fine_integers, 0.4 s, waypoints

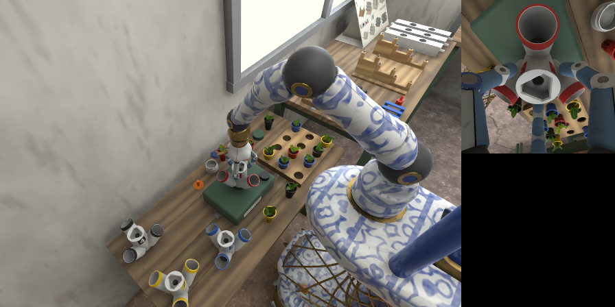R 490 104 181, 0 0 -100, 50 -87 0, 64, tips 0 -40 146, 35 20 146, -35 20 146. Base. Camera 104 555 980, 44 -47 -77, -75 -66 -3
49024,10397,18143,30323,8080,47,6442,0,-4013,14599,3495,2012,14646,-3471,2023,14622,0,0,0

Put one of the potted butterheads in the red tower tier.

49025,10399,19022,30345,8083,89,6814,0,-4191,14594,3746,2135,14640,-3622,2063,14624,-4,-7,-1
